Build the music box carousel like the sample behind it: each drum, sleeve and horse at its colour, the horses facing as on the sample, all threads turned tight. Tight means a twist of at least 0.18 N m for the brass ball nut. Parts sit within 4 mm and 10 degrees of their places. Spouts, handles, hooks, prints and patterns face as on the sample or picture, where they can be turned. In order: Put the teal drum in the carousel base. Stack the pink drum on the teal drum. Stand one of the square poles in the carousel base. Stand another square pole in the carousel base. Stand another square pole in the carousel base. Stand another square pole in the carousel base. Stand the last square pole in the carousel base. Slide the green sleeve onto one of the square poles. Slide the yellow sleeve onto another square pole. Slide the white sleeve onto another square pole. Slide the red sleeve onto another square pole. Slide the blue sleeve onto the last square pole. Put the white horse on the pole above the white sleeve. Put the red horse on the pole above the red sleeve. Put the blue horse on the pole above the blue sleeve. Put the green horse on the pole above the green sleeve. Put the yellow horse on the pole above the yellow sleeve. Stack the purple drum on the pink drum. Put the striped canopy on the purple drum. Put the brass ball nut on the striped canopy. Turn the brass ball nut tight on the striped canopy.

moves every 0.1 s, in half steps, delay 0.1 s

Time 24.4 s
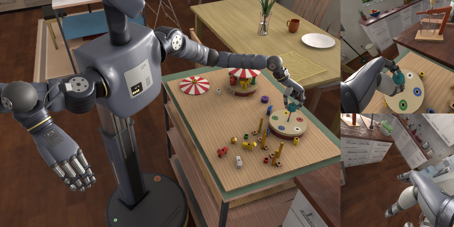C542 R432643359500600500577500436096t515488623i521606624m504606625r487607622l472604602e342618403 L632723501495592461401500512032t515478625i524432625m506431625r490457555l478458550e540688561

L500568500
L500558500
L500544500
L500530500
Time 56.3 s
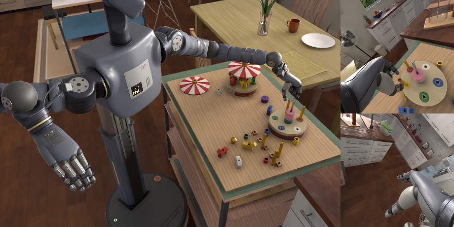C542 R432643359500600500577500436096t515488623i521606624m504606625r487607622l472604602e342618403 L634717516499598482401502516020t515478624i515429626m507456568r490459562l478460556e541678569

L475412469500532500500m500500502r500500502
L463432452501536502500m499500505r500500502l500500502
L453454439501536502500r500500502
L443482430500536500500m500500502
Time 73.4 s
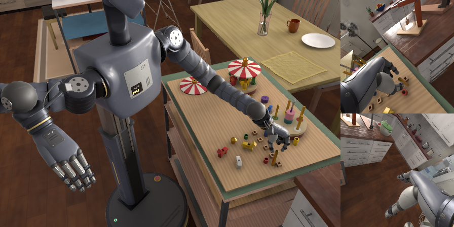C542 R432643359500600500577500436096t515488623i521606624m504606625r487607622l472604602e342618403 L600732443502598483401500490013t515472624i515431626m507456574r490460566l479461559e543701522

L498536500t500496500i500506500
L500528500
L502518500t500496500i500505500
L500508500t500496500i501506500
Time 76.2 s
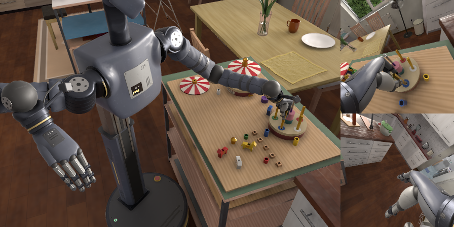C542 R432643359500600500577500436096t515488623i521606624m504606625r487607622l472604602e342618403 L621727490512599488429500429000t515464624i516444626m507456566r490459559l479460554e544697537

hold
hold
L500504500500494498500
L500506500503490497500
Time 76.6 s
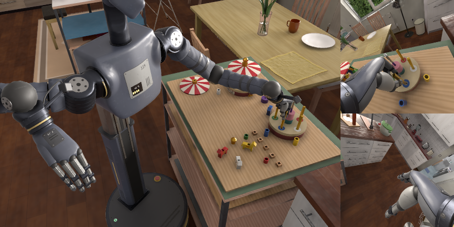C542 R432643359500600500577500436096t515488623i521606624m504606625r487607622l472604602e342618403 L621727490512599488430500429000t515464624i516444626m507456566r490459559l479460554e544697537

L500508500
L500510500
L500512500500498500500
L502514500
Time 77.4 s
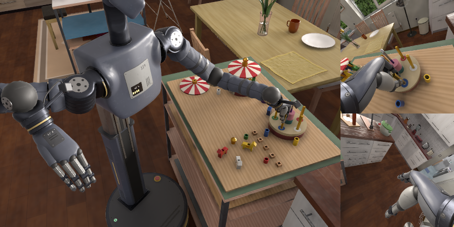C542 R432643359500600500577500436096t515488623i521606624m504606625r487607622l472604602e342618403 L621732490514599490433502426000t515464624i516444626m507456566r490459559l479460554e543699535

hold
hold
Lt501496499i500503499
L500498500t500501500i500501500
Lt500502500i500499500
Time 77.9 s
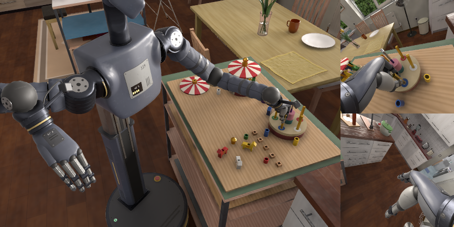C542 R432643359500600500577500436096t515488623i521606624m504606625r487607622l472604602e342618403 L621732490514599490433502426000t515464624i516443626m507456566r490459559l479460554e543699535

L500494500t500503500i500498500
L500478500t500503500i499496500
L500456500t500503500i499496500
L504428493t500501500i499496500m500501503r500500502l500500502
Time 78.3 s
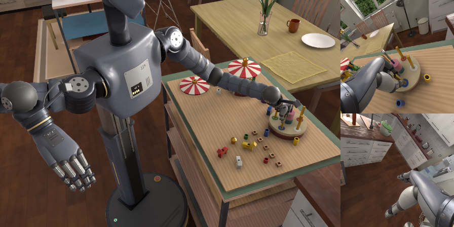C542 R432643359500600500577500436096t515488623i521606624m504606625r487607622l472604602e342618403 L621730490514599490433502426004t515468625i516441626m507456566r490459559l479460554e543698535

L508408483m500502504r500500503e535470482
L512408476m500501504r500500504e540464473
L514420470m500501503l500500502
L511446474m500500502
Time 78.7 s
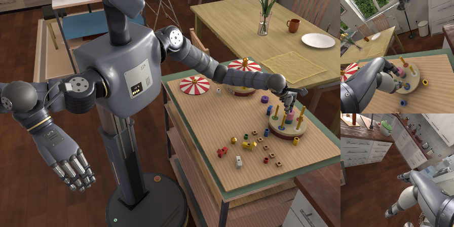C542 R432643359500600500577500436096t515488623i521606624m504606625r487607622l472604602e342618403 L623710486514598490433502426006t515469625i515438626m507457571r490459563l478460556e552691529

L506470483m500500502r499500502l500500502
hold
L500498500m499499502
L500500500r500501501l501501501
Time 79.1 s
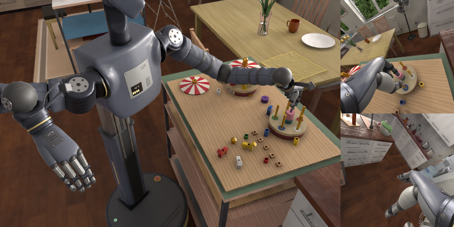C542 R432643359500600500577500436096t515488623i521606624m504606625r487607622l472604602e342618403 L624704483514599490433502426006t515469625i515437626m507458573r490459565l478460558e554689526

hold
hold
Lt500501500i500498500m500500501
Lt500510502i500488502m500499510
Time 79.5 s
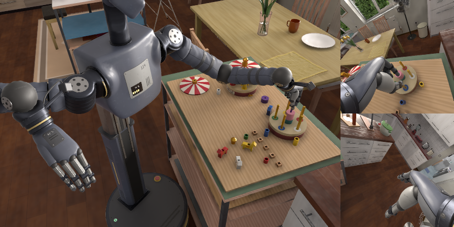C542 R432643359500600500577500436096t515488623i521606624m504606625r487607622l472604602e342618403 L624704483514599490433502426007t515469625i515437626m506457574r490460566l479461559e554689526

Lt500525502i503473502m499486535
Lt500536499i506467499m498463546
Lt501532497i505474497m499443536
Li506483496m502458514
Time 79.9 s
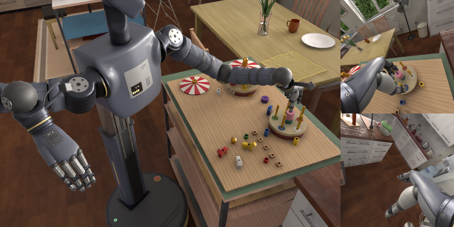C542 R432643359500600500577500436096t515488623i521606624m504606625r487607622l472604602e342618403 L624704483514599490433502426051t514493627i518411628m505442611r490460566l479461559e554689526

Lm502475501
Lt500503499i502497499m501489499
hold
hold
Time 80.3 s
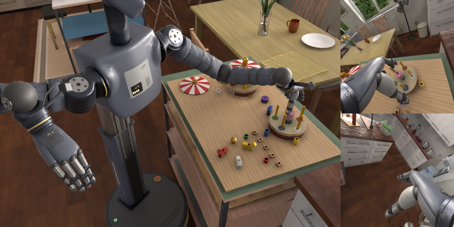C542 R432643359500600500577500436096t515488623i521606624m504606625r487607622l472604602e342618403 L624704483514599490433502426096t515512623i524394624m506396625r490460566l479461559e554689526

hold
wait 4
L496500501500514500500t500492501i500506501m500503500
L489500501498526500500t500483501i500515501m500512500
L480508505498532500500t500485501i500514501m500512500
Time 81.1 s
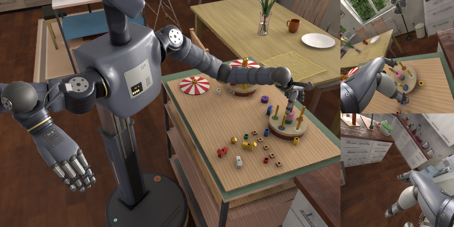C542 R432643359500600500577500436096t515488623i521606624m504606625r487607622l472604602e342618403 L624704483513599489428502430095t515507624i523399625m506396625r490460566l479461559e553690528

L470518505498534500500t500487500i500512500m500512500
L458528504496536499500t500486500i500511500m500512500
L448538503496538499500t500487500i500511500m500512500
L439548503496538499500t500494500i500510500m500512500e454512577
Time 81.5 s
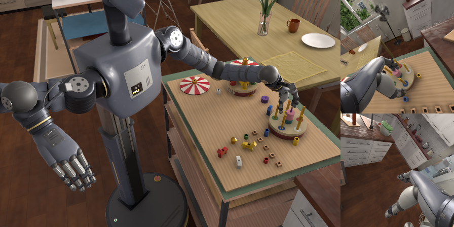C542 R432643359500600500577500436096t515488623i521606624m504606625r487607622l472604602e342618403 L616709483510598484413501452058t515488624i523417626m506413625r490460566l479461559e548693539

L435556504496536499500t500497500i500505500m500506500
L433562506498536500500t500498500i500503500m500505500
L431564505498538501500t499500500m500501500
L431566505498538501500t500496499i500504499m500503499r500500498l500500499
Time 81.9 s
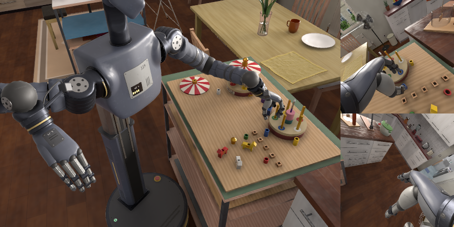C542 R432643359500600500577500436096t515488623i521606624m504606625r487607622l472604602e342618403 L601721484506598480402501478044t515483624i523424626m506423625r490460566l479461559e537695555

L433568506496538501500t500499500i500501500m500501500r501500500l500500501
L437566505496538501500t500495500i500503500m500503500r500500499l500500499
L443562504498536501500t500499500i501500500m501500500r500500501l500500501
L454554503498536501500t500501500i500499500m501500500e480472540
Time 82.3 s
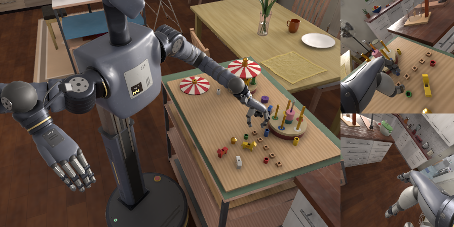C542 R432643359500600500577500436096t515488623i521606624m504606625r487607622l472604602e342618403 L587736485499597477400500507038t515479624i523427625m506425625r490460565l478461559e525693569

L465548501496538501500e496464534
L477538501498534501500e506466526
L489526501498528501500e515470516
L496512501498516501500e512480509
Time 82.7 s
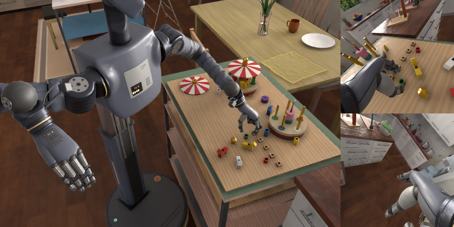C542 R432643359500600500577500436096t515488623i521606624m504606625r487607622l472604602e342618403 L579745486492597476406500533041t515481624i523426625m507425625r490460566l478461560e523687576

hold
L500500500500500500500
hold
Lt500496500i500504500m500504500
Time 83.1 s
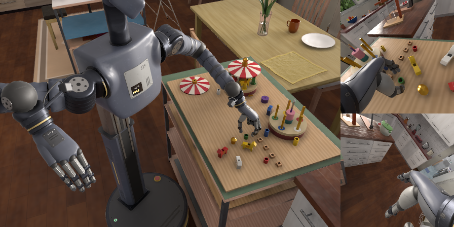C542 R432643359500600500577500436096t515488623i521606624m504606625r487607622l472604602e342618403 L579746486490597476407500537041t515481624i523426625m507425625r490460566l478461560e524684577

L500506500i500505500
L500514498t500496500i500505500m500505500
L500520498t500496500i500505500m500505500
L500522500i500505500m500505500
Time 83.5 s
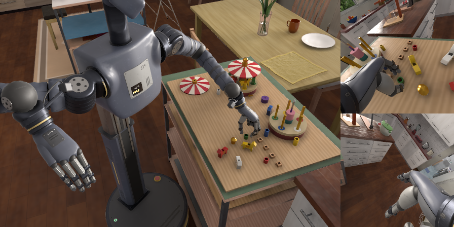C542 R432643359500600500577500436096t515488623i521606624m504606625r487607622l472604602e342618403 L579748485490597476407500537032t515477624i523431625m507430625r490460566l478461560e524685577

L500518500t500497500i500505500m500505500
L500512500t500497500i500505500m500505500
L500508500t500496500i500505500m500505500
Lt500496500i500505500m500505500
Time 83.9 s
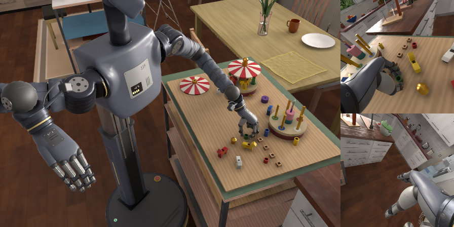C542 R432643359500600500577500436096t515488623i521606624m504606625r487607622l472604602e342618403 L579752485490597476407500537020t515472624i523438625m507437625r490460566l478461560e523687575

Lt500496500i500505500m500505500
Lt500501500i500506500m500505500
Lt500498499i500501499m499501499
Lt500492498i499502499m499501499r500500499l501500499
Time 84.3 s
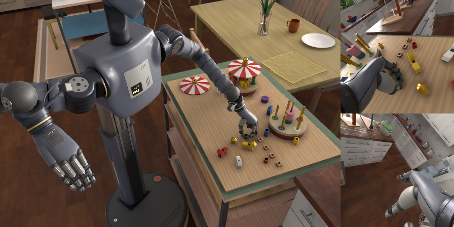C542 R432643359500600500577500436096t515488623i521606624m504606625r487607622l472604602e342618403 L579752485490597476407500537016t515473625i524443626m507441626r490460566l478461560e523687575

L500498500t501486496i499502498m499502498r500500497l501500497
L500488500500498498500t501488497i499505498m500504498
L501474502500494498500i499506498m500506498r500500497l501500497
L511454507500484500500r500500497
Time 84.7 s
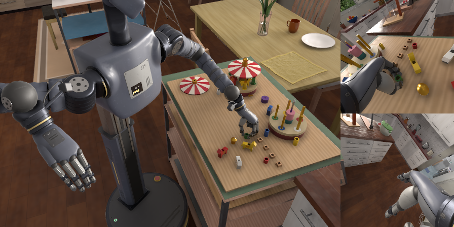C542 R432643359500600500577500436096t515488623i521606624m504606625r487607622l472604602e342618403 L579749486492597476406501535013t515469624i524441625m506440625r490460563l479461557e522687576

L521434514500476502500r500500497l500500498
L536424521500472500500r500500497l500500498
L549424529500472500500
L558430533500472500500r500499497l500499498e526474504
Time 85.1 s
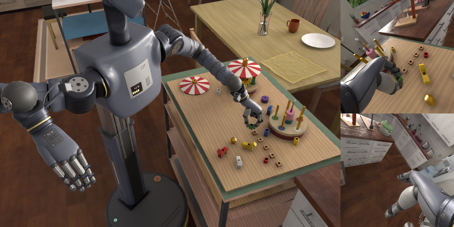C542 R432643359500600500577500436096t515488623i521606624m504606625r487607622l472604602e342618403 L587734490496597474401500516013t515469624i523442625m506440625r490460559l479461554e524684577

L565436537502472500500
L568442540502472500500
L570446542500472500500r500499499l500499498
L574454543500470500500
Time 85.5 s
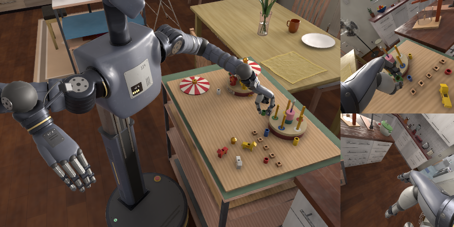C542 R432643359500600500577500436096t515488623i521606624m504606625r487607622l472604602e342618403 L600722497501597475400500497013t515469624i523442625m506441625r490459557l479460552e529680577

L574464543500468500500
L565480537500466500500r499499499e527496482
L550496529500466500500
L531510518500472498500
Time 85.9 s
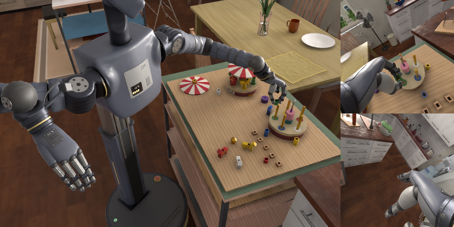C542 R432643359500600500577500436096t515488623i521606624m504606625r487607622l472604602e342618403 L615716506507597475404499473013t515469624i523442625m506441625r490458556l478459551e535678574

L514516510500480498500
L503510503500488500500
L500504500
hold
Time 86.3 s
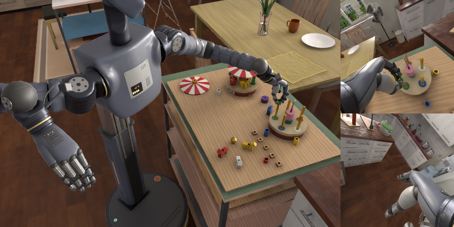C542 R432643359500600500577500436096t515488623i521606624m504606625r487607622l472604602e342618403 L618718508510597476408500460013t515469624i523442625m506441625r490458556l478459551e536681570

hold
L500500500502500499500
L500504500507500498500
L500508498511500499500
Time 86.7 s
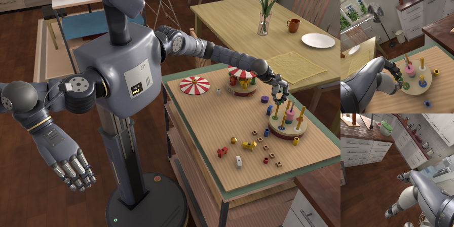C542 R432643359500600500577500436096t515488623i521606624m504606625r487607622l472604602e342618403 L618719508511597478408501460013t515469624i523442625m506441625r490458556l478459551e537682570

L500510498509500498500
L500510500506500500500
L500510500
L500508500
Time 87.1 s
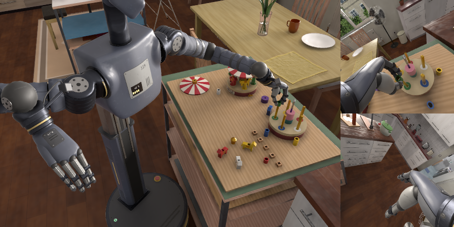C542 R432643359500600500577500436096t515488623i521606624m504606625r487607622l472604602e342618403 L618721508511598483408504460013t515469624i523442625m506441625r490458556l478459551e537682569

L500506500
hold
hold
Lt500490497r500499500
L500502500
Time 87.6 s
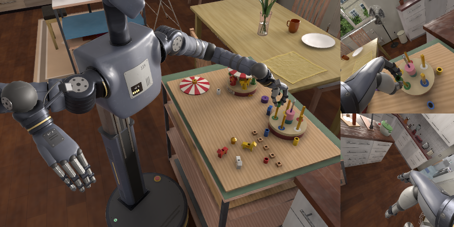C542 R432643359500600500577500436096t515488623i521606624m504606625r487607622l472604602e342618403 L618722508511598483408504460013t515469624i523442625m506441625r490458556l478459551e537683568

L500516500
L500534500
L500554500
L500566500499500498500
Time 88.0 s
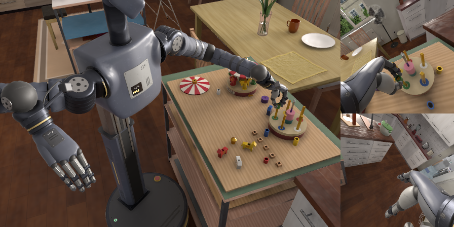C542 R432643359500600500577500436096t515488623i521606624m504606625r487607622l472604602e342618403 L618725508511598483408503460013t515469624i523442625m506440625r490457556l478459551e537684568

L498564500e487520493
L500550500500500500500
L500534500
L500522500
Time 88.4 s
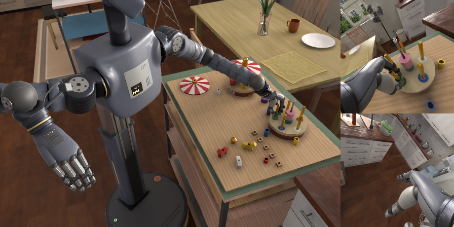C542 R432643359500600500577500436096t515488623i521606624m504606625r487607622l472604602e342618403 L618738508512598483408504460013t515469624i523442625m506440625r490457556l478459551e534689566

L500512500
hold
hold
hold
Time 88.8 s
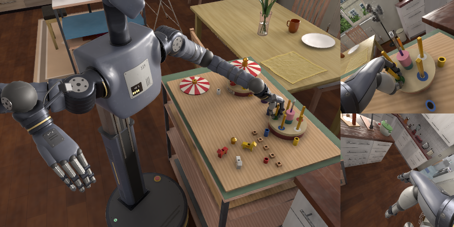C542 R432643359500600500577500436096t515488623i521606624m504606625r487607622l472604602e342618403 L619741508512598483408504460013t515469624i523442625m506441625r490457556l478459551e533690565

Lt500495499i500503499m500503499
L500498500t499500500i500501500m500501500
Lt500501500i500498500m500498500
L500494500t500502500i500497500m500497500
L500480500t500503500i500496500m500496500
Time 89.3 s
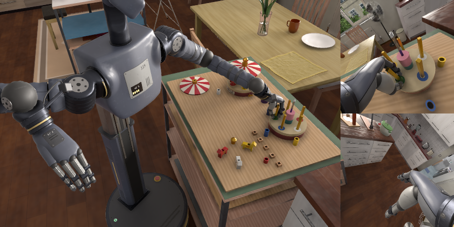C542 R432643359500600500577500436096t515488623i521606624m504606625r487607622l472604602e342618403 L618741508512598483408504460016t515471624i524441625m506440626r490457556l478459551e533690565

L500462500t500506500i500491500m500492500r500501502l500501501
L500434500502504500500t500504500i500492500r500502504l501502505
L500408498503506503500r500501503l500501504
L504398491505508503500i500498500r500501506l500501503e533454510
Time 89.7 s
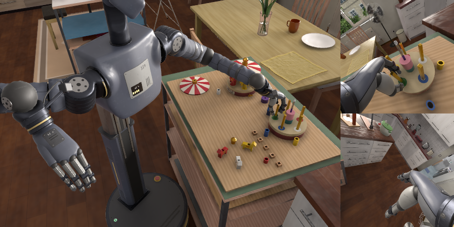C542 R432643359500600500577500436096t515488623i521606624m504606625r487607622l472604602e342618403 L618730508511598483408504462030t514476624i524432625m506431625r490459559l478460554e536685568

L508398484505512503500l500500502e539452501
L513402472507516504500r500501505
L519414457511518505500r500500502l501500502
L531446435513522505500r500500502
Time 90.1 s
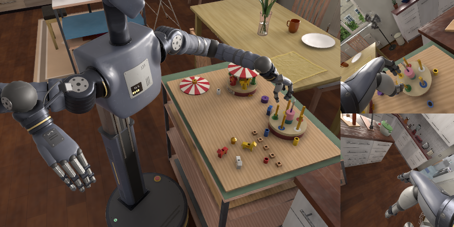C542 R432643359500600500577500436096t515488623i521606624m504606625r487607622l472604602e342618403 L620708504507599488404503472031t514477624i524431625m506430625r490460565l478461557e546676564

L539482419513526505500r500500501l500500502
L538522415514524503500l500500502
L534554422512522503500
L529576433512520503500
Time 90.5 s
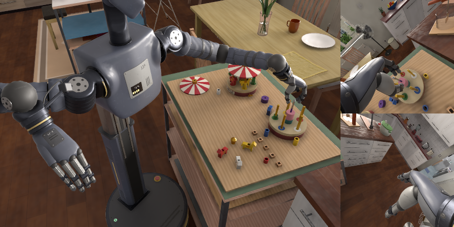C542 R432643359500600500577500436096t515488623i521606624m504606625r487607622l472604602e342618403 L628707487502600498401501489031t514477624i524431625m506430625r490460566l478461559e555680546

L524586446510518500500
L519592455509516498500
L515596463509516498500
L511590474508514500500
